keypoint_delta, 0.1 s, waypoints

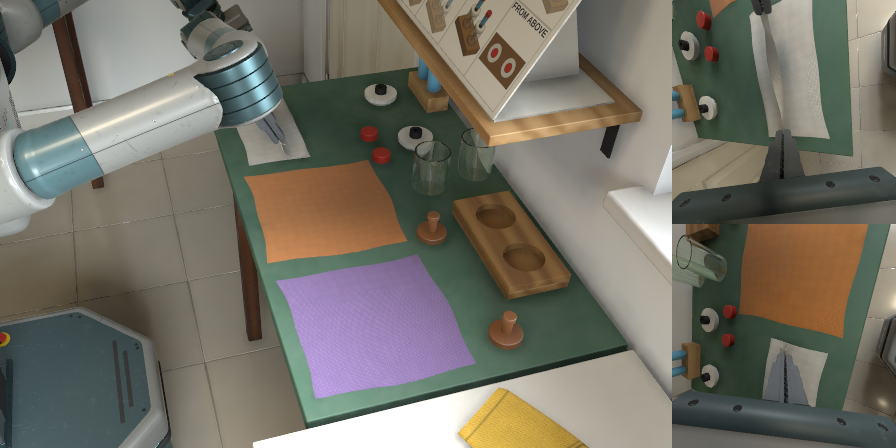R -107 872 1264, 44 89 13, -85 46 -25, 2. L -169 872 1464, 44 89 13, -85 46 -26, 2. Base. Camera 1720, 1 66 75, 100 -1 0

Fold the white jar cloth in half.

R483524495505497502514495504 L483524496513494502505497500 B500500500
